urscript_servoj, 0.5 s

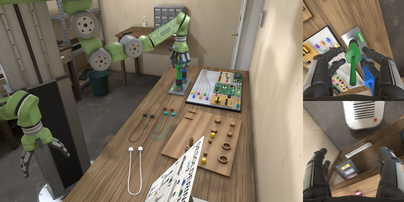R joints -15 -55 57 111 119 149 48, 272 -146 841, 0 0 -100, 9 100 0, 126, tips 18 -74 147, 18 74 147, -18 74 147, -18 -74 147. L joints 73 14 74 25 119 149 41, 232 681 970, 0 0 -100, -100 8 0, 41, tips 19 28 147, 18 -28 147, -18 -29 147, -18 29 147. Torso joints 682. Base. Camera 959 -232 1427, -63 58 -51, 69 72 -3
servoj([-0.2569, -0.9655, 0.9985, 1.9440, 2.0741, 2.6064, 0.8451]) # right
rq_move(0) # right
set_thumb([0.018, -0.074, 0.147]) # right
set_index([0.018, 0.074, 0.147]) # right
set_middle([-0.018, 0.074, 0.147]) # right
set_ring([-0.018, -0.074, 0.147]) # right
servoj([1.2683, 0.2487, 1.2854, 0.4425, 2.0739, 2.6081, 0.7209]) # left
rq_move(173) # left
set_thumb([0.019, 0.028, 0.147]) # left
set_index([0.018, -0.028, 0.147]) # left
set_middle([-0.018, -0.029, 0.147]) # left
set_ring([-0.018, 0.029, 0.147]) # left
set_torso([0.682])
set_base([0.000, 0.000, 0.0000])

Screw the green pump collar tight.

servoj([-0.2569, -0.9617, 0.9916, 1.9456, 2.0783, 2.6021, 0.8490]) # right
servoj([1.2686, 0.2489, 1.2532, 0.4886, 2.0475, 2.6407, 1.8195]) # left
set_index([0.018, -0.029, 0.147]) # left
set_torso([0.683])
set_base([0.000, 0.000, -0.0001])
